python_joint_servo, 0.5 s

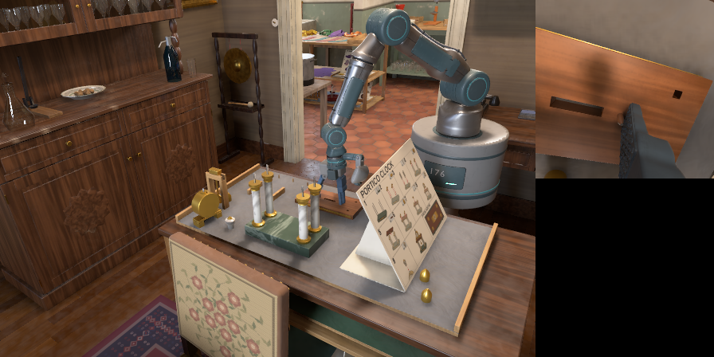R joints 36 50 107 13 28 -48, 450 -276 42, 0 13 -99, 1 99 13, 90. Torso joints 299. Base. Camera 1617 285 796, -71 -54 -45, -58 81 -6
arm.servo_j([0.635, 0.864, 1.873, 0.234, 0.489, -0.836])
arm.gripper.move(0.090)
torso.move(0.299)
base.move(0.000, 0.000, 0.000)

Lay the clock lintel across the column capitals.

arm.servo_j([0.634, 0.871, 1.872, 0.234, 0.480, -0.836])
arm.gripper.move(0.075)
